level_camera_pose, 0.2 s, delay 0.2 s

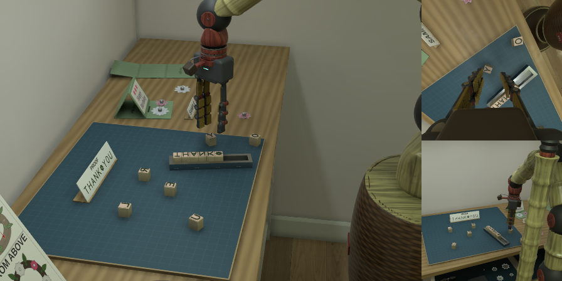R 11 731 1477, 0 100 0, 75 0 -66, 44. Base. Camera 811, 0 47 88, 100 -1 0
R503683619500600500575500434044 B500500500

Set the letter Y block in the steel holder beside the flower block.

R502684623500600500544500410044
